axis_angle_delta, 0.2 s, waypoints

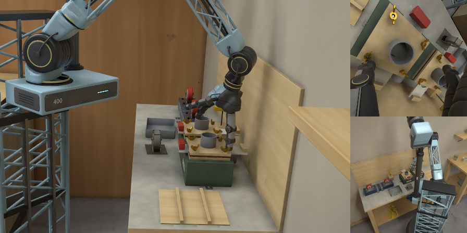R 559 321 170, -34 7 -94, -91 22 35, 152, tips 0 -89 178, 30 125 157, 0 91 178, -30 123 158. Camera 1332 -962 672, -57 77 -30, 79 61 6

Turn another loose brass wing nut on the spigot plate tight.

position: 0.6 -3.4 0.0; rotation: 0.25 -0.33 0.91 0.6; thumb: 0.0 -0.3 -0.1; ring: 0.0 0.2 -0.2
